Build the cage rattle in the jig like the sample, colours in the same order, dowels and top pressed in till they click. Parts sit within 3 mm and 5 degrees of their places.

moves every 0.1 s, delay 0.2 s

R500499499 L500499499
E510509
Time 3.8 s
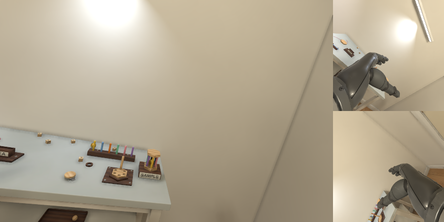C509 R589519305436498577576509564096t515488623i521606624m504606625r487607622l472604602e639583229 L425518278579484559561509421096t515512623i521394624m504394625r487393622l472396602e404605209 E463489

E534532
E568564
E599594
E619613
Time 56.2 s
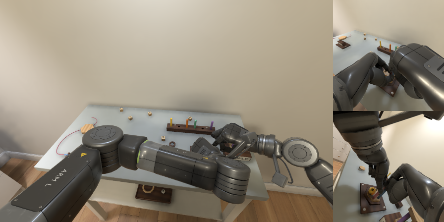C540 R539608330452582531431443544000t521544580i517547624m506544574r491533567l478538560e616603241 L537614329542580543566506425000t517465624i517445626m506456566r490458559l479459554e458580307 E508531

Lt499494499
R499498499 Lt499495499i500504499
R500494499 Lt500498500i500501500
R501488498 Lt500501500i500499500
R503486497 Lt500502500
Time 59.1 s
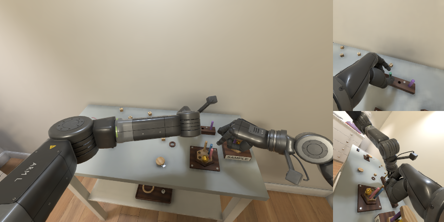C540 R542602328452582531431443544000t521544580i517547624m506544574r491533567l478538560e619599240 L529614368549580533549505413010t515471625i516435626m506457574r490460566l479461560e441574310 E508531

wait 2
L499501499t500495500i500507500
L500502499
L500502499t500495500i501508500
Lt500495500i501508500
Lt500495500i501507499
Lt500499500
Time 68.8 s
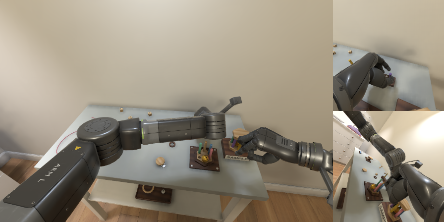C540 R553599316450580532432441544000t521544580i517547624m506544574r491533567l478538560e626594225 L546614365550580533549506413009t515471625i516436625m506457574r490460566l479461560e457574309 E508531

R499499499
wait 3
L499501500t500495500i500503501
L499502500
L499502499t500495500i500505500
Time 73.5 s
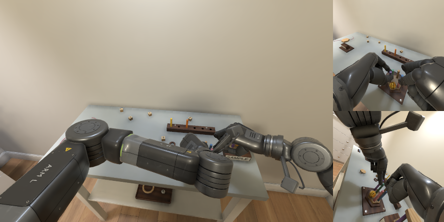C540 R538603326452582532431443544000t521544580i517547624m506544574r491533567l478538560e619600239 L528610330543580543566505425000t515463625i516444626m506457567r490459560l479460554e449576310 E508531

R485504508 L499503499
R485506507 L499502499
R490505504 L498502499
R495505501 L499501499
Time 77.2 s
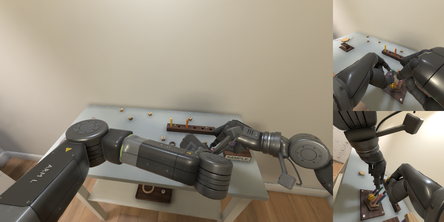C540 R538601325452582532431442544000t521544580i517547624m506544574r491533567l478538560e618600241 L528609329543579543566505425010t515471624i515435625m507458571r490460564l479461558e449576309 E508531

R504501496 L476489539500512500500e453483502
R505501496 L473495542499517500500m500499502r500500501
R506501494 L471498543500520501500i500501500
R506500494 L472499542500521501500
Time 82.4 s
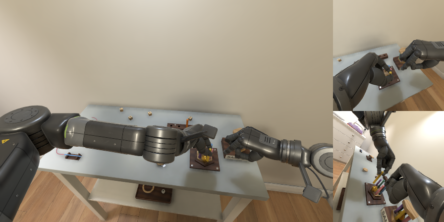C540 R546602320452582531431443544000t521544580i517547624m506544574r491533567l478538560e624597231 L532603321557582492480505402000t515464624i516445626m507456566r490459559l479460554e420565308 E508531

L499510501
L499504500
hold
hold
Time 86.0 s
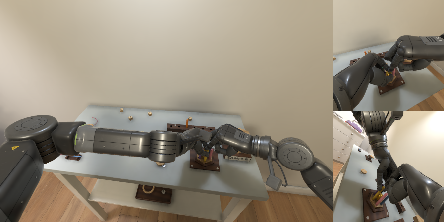C540 R534607328452582531431443544000t521544580i517547624m506544574r491533567l478538560e616603242 L532612327557582492479505402000t515464624i516445626m507456566r490459559l479460554e420570307 E508531

R501507498
R502510497 L500501500
R502510497 L500502499
R502511497e502501495 L500503499
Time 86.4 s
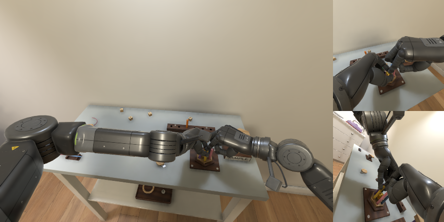C540 R534609327452582531431443544000t521544580i517547624m506544574r491533567l478538560e616604241 L532612328557582492479505402000t515464624i516445626m507456566r490459559l479460554e420570307 E508531

R501512498e502501496 L499503499
R500509500 L499503500
R498503501
R496494502
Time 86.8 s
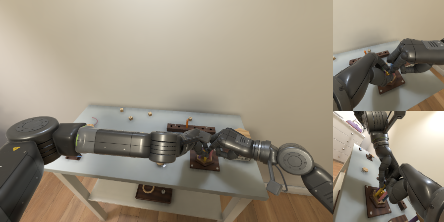C540 R535611327451582532431442544000t521544580i517550625m506544574r491533567l478538560e616604240 L532614328557582492480505402000t515464624i516444626m507456566r490459559l479460554e421571308 E508531

R495487503
R495487503
hold
hold
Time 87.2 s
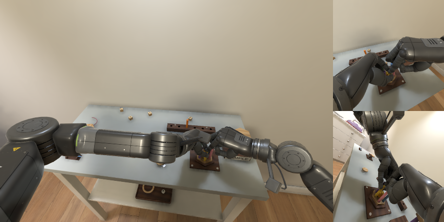C540 R534609327452582531431443544000t521544580i517547624m506544574r491533567l478538560e616603241 L532614328557582492479505402000t516464624i516445626m507456566r490459559l479460554e420571307 E508531

hold
hold
hold
hold
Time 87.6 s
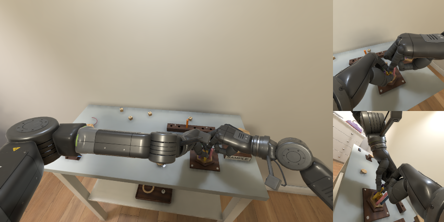C540 R534607328452582531431443544000t521544580i517547624m506544574r491533567l478538560e616603242 L532614328557582492480505402000t516464624i516445626m507456566r490459559l479460554e420571307 E508531

hold
hold
hold
hold
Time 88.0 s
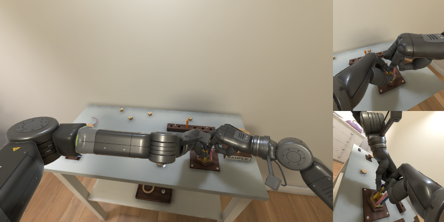C540 R534607328452582531431443544000t521544580i517547624m506544574r491533567l478538560e616603242 L532614328557582492480505402000t516464624i516445626m507456566r490459559l479460554e420571307 E508531

hold
R500493499 Lt500497499i501503499
R501488498 Lt500499500i500501500
R504486496 Lt500501500i500499500
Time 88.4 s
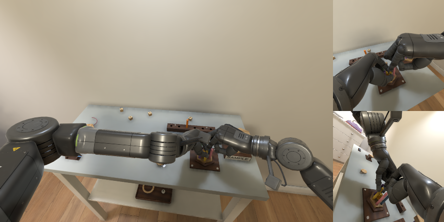C540 R534608328452582531431443544000t521544580i517547624m506544574r491533567l478538560e616603242 L532614328557582492479505402000t516464624i516445626m507456566r490459559l479460554e420571307 E508531

R506488494 Lt500502500i499498500
R509491492 Lt500502500i500498500
R511494492 L500497499t500503500i499497500
R511495491 L500492499t500508500i499490500m500500502r500500502l500500502
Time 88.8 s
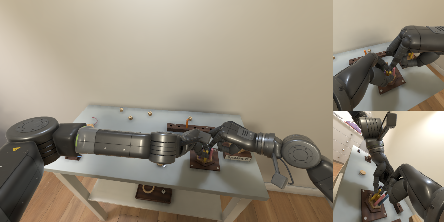C540 R535603327452582531431443544000t521544580i517547624m506544574r491533567l478538560e618601242 L532614328557582492479505402001t515466624i516443626m507456566r490459559l479460554e420571307 E508531

R511496491 L499486499t500513500i499486500m500501505r500501505e500489502
R512495491 L497480499t500517500i500482500e498484502
R511496492 L493475501t500518500i500482500m499500505r500501504l500500502
R507497495 L483475505500499500500t500519500i500482500m499500502r500500502
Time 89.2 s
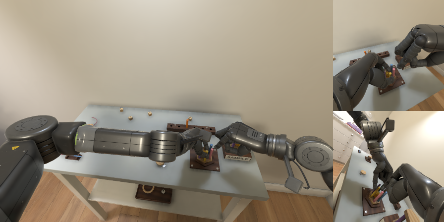C540 R540601323452582531431443544000t521544580i517547624m506544574r491533567l478538560e621598238 L532612327557582492479505402013t515473624i515434626m507456569r490459561l478460555e420569307 E508531

R503498498 L470477510500498500500t500516500i500485500m500500502r500500502l500500502
R500498501 L458484514500494500500t500509500e464487487
L451489516500490499500i500496499m500500501e461491483
R499498501 L448496516500486499500l501501501e462497480
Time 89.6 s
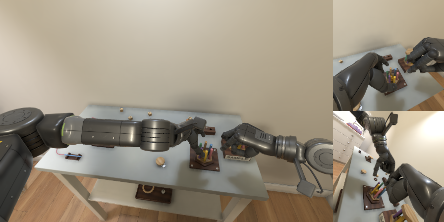C540 R544600322452582531431443544000t521544580i517547624m506544574r491533567l478538560e622597235 L526603330557582493481505402047t515496625i515411626m506457573r490460565l478460558e414563306 E508531

R500498501 L446500516499484500500e463500478
R501498502 L446502516499483500500e466501477
R501499502500500501500 L445502516499483500500e468501476
R501498502 L446502516500483500500e470500476
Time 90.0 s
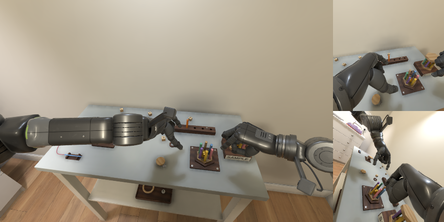C540 R544600322452582531431443544000t521544580i517547624m506544574r491533567l478538560e623597235 L506601337558581503498505400052t515499625i515408625m506457574r490460566l479460559e399561299 E508531

R501498501 L445503517500482500500e473500476
R501497501 L446503516500482500500e475499476
R501498501501500500500 L446502516499483499500e479500476
R501498501 L447502516499483499500e480499477
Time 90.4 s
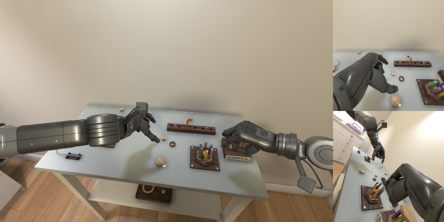C540 R544600323451582531432442544000t521544580i517547624m506544574r491533567l478538560e622597236 L484601344556581516522504403052t515499625i515407625m506457574r490460566l479461559e387561289 E508531

R501499501 L447502517499483500500e483498479
R501498501 L447502517500482500500e486498481
R501498501 L447502517500482500500e487498482
R501499501 L447503516500483500500e490499484
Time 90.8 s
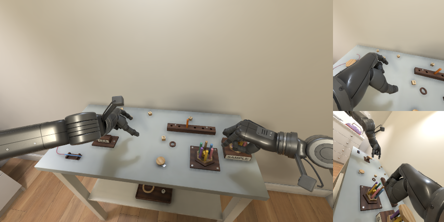C540 R545599324451581531432442544000t521544580i517547624m506544574r491533567l478538560e622597236 L463603351552581528545503411052t515499625i515407625m506457574r490460566l479461559e379561279 E508531

R501499501 L447502517499483500500e490498485
R501498501 L447501516499483500500
L448502516500482500500
R501498500 L449503516500482500500
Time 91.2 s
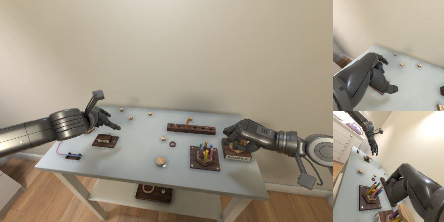C540 R545599325451581531432442544000t521544580i517547624m506544574r491533567l478538560e622597237 L441604359544581539565502424052t515499625i515407625m506457574r490460566l479461559e374560272 E508531

L451505516500484499500
L455510514500486499500
R500499500 L459515513500488500500
L466519510500491500500e501502501
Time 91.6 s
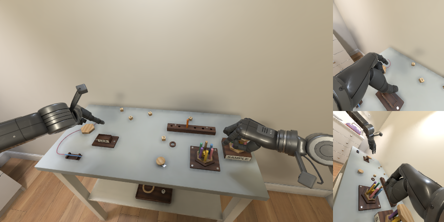C540 R546599325451581531432442544000t521544580i517547624m506544574r491533567l478538560e622597237 L420606366534581548581501442052t515499625i515407625m506457574r490460566l479461559e372560269 E508531

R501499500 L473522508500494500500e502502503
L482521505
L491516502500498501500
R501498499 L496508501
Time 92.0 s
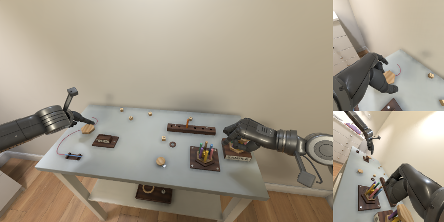C540 R546599326451581531432442544000t521544580i517547624m506544574r491533567l478538560e622597237 L405614371528581552588500453052t515499625i515407625m506457574r490460566l479461559e372562269 E508531

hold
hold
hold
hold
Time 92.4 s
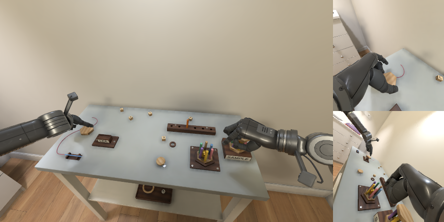C540 R546599326451581531432442544000t521544580i517547624m506544574r491533567l478538560e622597237 L402619372527581552589500454052t515499625i515407625m506457574r490460566l479461559e373563269 E508531

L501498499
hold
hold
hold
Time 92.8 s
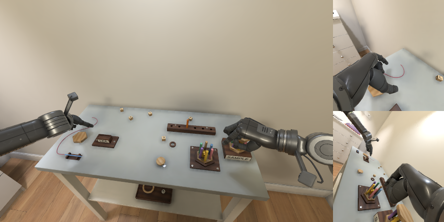C540 R546599326451581531432442544000t521544580i517547624m506544574r491533567l478538560e622597237 L402619372526581552589500454052t515499625i515407625m506457574r490460566l479461559e373563269 E508531

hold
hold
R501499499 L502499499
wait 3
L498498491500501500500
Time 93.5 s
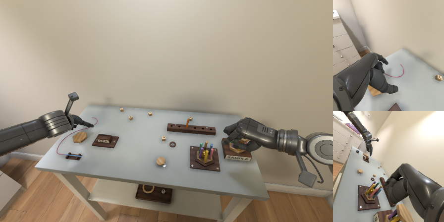C540 R546599326451581531432442544000t521544580i517547624m506544574r491533567l478538560e622597237 L403619372526581552589500454052t515499625i515407625m506457574r490460566l479461559e373563270 E508531

L496498482
L493498474500501500500
L492498472
L493499475500501499500
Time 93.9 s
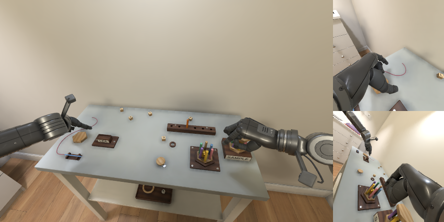C540 R546599326451581531432442544000t521544580i517547624m506544574r491533567l478538560e622597237 L402619368527581552589500454052t515499625i515407625m506457574r490460566l479461559e371562267 E508531

L496499483
L498499491500501500500
hold
hold
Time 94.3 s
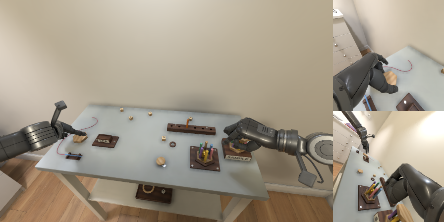C540 R546599326451581531432442544000t521544580i517547624m506544574r491533567l478538560e622597238 L399619360528581552588500453052t515499625i515407625m506457574r490460566l479461559e368561259 E508531

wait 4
L501505499501499501500t500496500i500506500
L501512499501498501500
L501518498t500496500i500506500
L501518499500499501500t500496500i500506500
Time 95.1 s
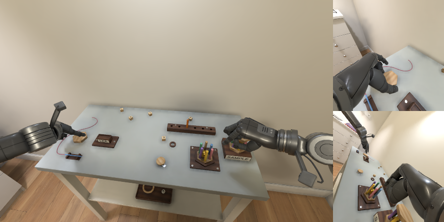C540 R546599326451581531432442544000t521544580i517547624m506544574r491533567l478538560e622597237 L399619359527581552588501453051t515499625i515409625m506457574r490460566l479461559e368561258 E508531

L501516499t500496500i500506500
L501512499t500496500i500506500
L500506499t500496500i500505500
Lt500496500i500505500
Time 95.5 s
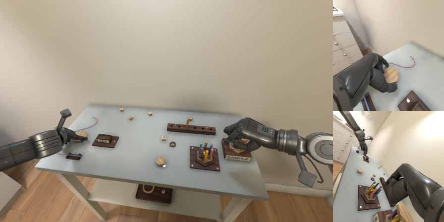C540 R546599326451581531432442544000t521544580i517547624m506544574r491533567l478538560e622597237 L399627359526581553589502454042t515493625i515417625m506457574r490460566l479461559e369563260 E508531

Lt499496500i500505500
L500500499t499496500i500501500
Lt499497500i500503500
Lt499493500i501507500m500500497r500500497l500500498
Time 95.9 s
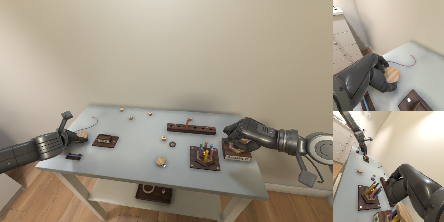C540 R546599326451581531432442544000t521544580i517547624m506544574r491533567l478538560e622597238 L399628359526581553589501454036t517491625i515423625m506457574r490460566l479461559e369563261 E508531

hold
L500497499t499489500i501510499m500500497r500500497l501500497
L501491499t499488499m500500497r500500497
L505481498t499486499i501512498m500500497r500500497l501499498
L512470497m500500497r500500497l500500498
L520464496t501487499m500500497r500500497l500500498
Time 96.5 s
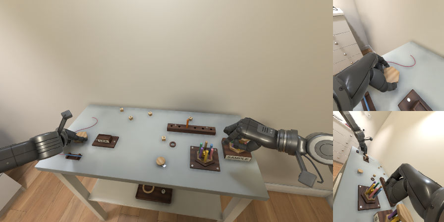C540 R546599326451581531432442544000t521544580i517547624m506544574r491533567l478538560e622597237 L400626359526581553589502454035t515490625i515424626m506456569r490460562l479460556e369563260 E508531

L527461495501501500500m500500497l500500498
L535464493500503500500m500500497r500499497l500499498e503492509
L543471491500505500500e505495513
L550479490500507500500m500499498l500499498e508499518
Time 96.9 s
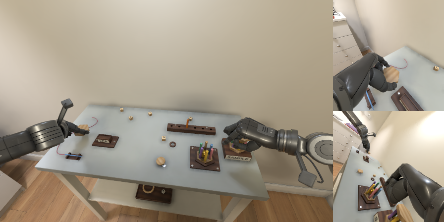C540 R546599326451581531432442544000t521544580i517547624m506544574r491533567l478538560e622597237 L408613357526581553589502454035t515490625i515424626m506456566r490460559l479460553e368561260 E508531

L554488489500509500500e511503522
L557493489500510500500r500499499l500499499e513503526
L558495488500510500500
L557494489500510500500
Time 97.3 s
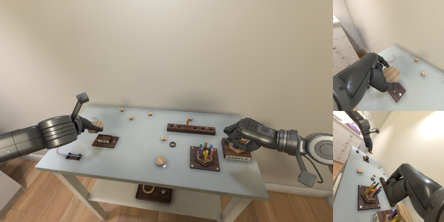C540 R546599326451581531432442544000t521544580i517547624m506544574r491533567l478538560e622597237 L428606354531581550583502445035t515490625i515424626m506455563r490459557l478459551e371560267 E508531

L557495489500510500500t502487499r499498499
L557495488500510500500e526503533
L558496488500510500500e529501534
L557495488500510499500
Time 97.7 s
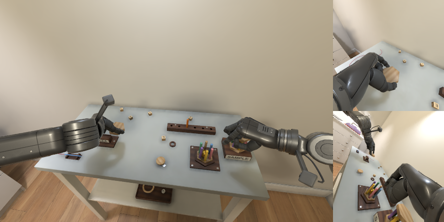C540 R546598326451581531432442544000t521544580i517547624m506544574r491533567l478538560e622597237 L451604349538581545575502434035t516490625i515424626m506455563r490458556l478458551e379562279 E508531

L558495488500510499500
L557495489500510500500
L557495489500510500500e541501530
L557495489500510500500e543499527
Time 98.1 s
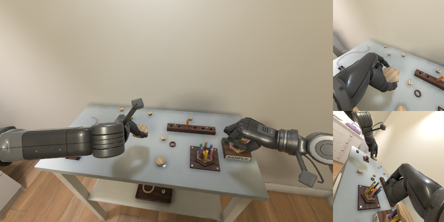C540 R546599326451581531432442544000t521544580i517547624m506544574r491533567l478538560e622597237 L475602344544581539565502424035t517490625i515424626m506455563r490457556l478458551e391564292 E508531

L556494488500510500500e544499524
L557494488500510499500e545501521
L557495488500510499500e547501519
L556495489500510500500e546500515
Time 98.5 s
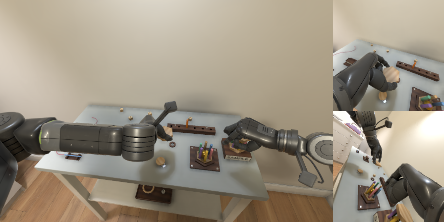C540 R546599326451581531432442544000t521544580i517547624m506544574r491533567l478538560e622597237 L498601340548581533554502416035t517490625i515424626m506455563r490457556l478458551e408564303 E508531

L555495489500510500500e546499512
L551498490501509499500e542499509
L541505491501507499500
L529510494
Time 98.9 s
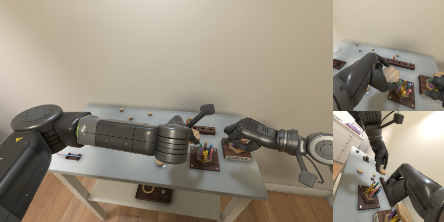C540 R546599326451581531432442544000t521544580i517547624m506544574r491533567l478538560e622597237 L521599335552581526542502409035t517490625i515424626m506455563r490457556l478458551e427564310 E508531

L517515496500502500500
L508516497
L503514498
L501509498
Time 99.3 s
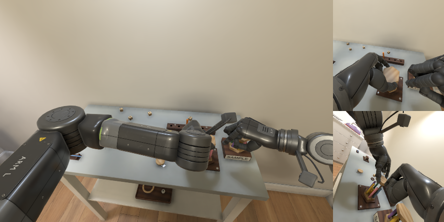C540 R546598326451581531432442544000t521544580i517547624m506544574r491533567l478538560e622597237 L532604333554581523537502407035t517490625i515424626m506455563r490457556l478458551e438566311 E508531

L500503499
hold
hold
R499499499
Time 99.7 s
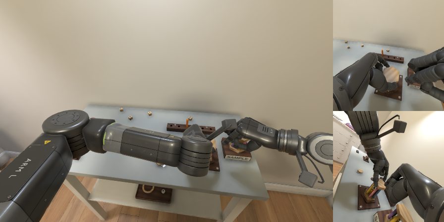C540 R546598326451581531432442544000t521544580i517547624m506544574r491533567l478538560e622597237 L533608333554581523537502407035t517490625i515424626m506455563r490457556l478458551e439569311 E508531

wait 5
L498499499
hold
L498499499
hold
hold
hold
R486502507 L498500499500499500500
R474505515
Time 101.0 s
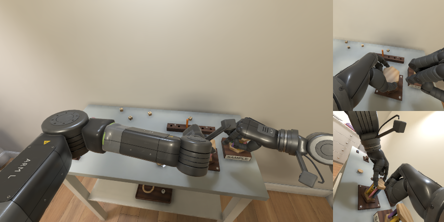C540 R546598326451581531432442544000t521544580i517547624m506544574r491533567l478538560e622597237 L533608333554581523537502407035t517490625i515424626m506455563r490457556l478458551e439569311 E508531

R473507515 L498501499
R482508510 L499501500
R487509506 L500502499
R489509505 L500502498
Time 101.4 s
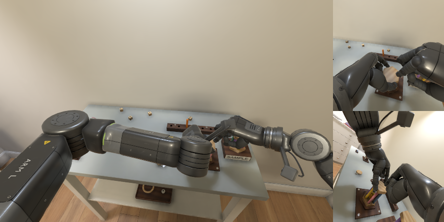C540 R539601330451581531432442544000t521544580i517547624m506544574r491533567l478538560e617600243 L532608333554581524538502408035t517490625i515424626m506455563r490457556l478458551e439570311 E508531

R493509503 L499502499
R496510501 L499502500
R498510500 L499502500
R499510499 L499502499
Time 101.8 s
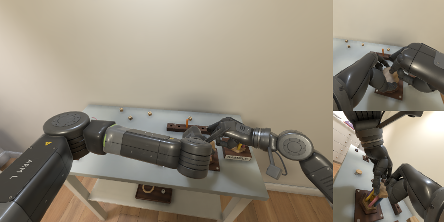C540 R535605332451581531432442544000t521544580i517547624m506544574r491533567l478538560e614602246 L532609333554581524538502408035t517490625i515424626m506455563r490457556l478458551e439570311 E508531

R502511497
R504513494 L499500499
R505516493500500500500
R504517494
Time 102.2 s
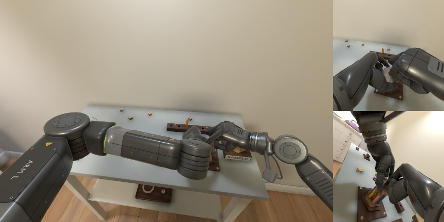C540 R535609332451581532432441544000t521544580i517547624m506544574r491533567l478538560e614604244 L533610333554581524538502408035t517490625i515424626m506455563r490457556l478458551e439571311 E508531

R501514498 L499500500
R497508501
R494499505
R491490507 Lt499487499
